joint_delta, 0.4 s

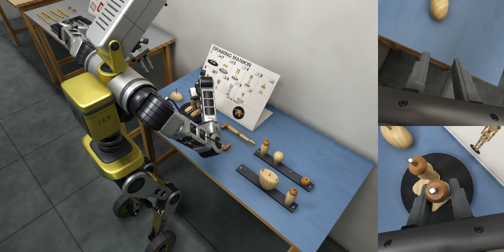R joints 34 16 -46 101 -137 79 -10, 452 20 110, 25 48 -84, 89 -46 0, 25. L joints 47 87 -65 102 -60 58 -76, 383 352 155, 16 -56 -82, -97 -26 -1, 31. Torso joints 416. Base. Camera -257 -738 979, 45 53 -72, 75 -66 -1

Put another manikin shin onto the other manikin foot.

R496501502492505491494491 B500500500
